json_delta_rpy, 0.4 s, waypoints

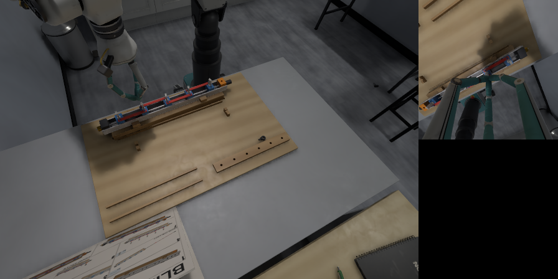R 399 -423 133, 0 0 -100, -85 -52 0, 0, tips 0 -4 200, 6 4 200, -5 4 200. Base. Camera 850 -419 607, -43 23 -87, 43 90 3

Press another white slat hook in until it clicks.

{"arm": {"position": {"x": 0.7, "y": 0.3, "z": -15.1}, "rotation": {"roll": 0.1, "pitch": 0.0, "yaw": 3.1}, "thumb": {"thumb_x": 0.0, "thumb_y": 5.2, "thumb_z": -1.8}, "index": {"index_x": -5.2, "index_y": -4.0, "index_z": -2.9}, "middle": {"middle_x": 6.0, "middle_y": -4.0, "middle_z": -2.0}}, "base": {"forward": 0.0, "left": 0.2, "turn_left": 0.0}}
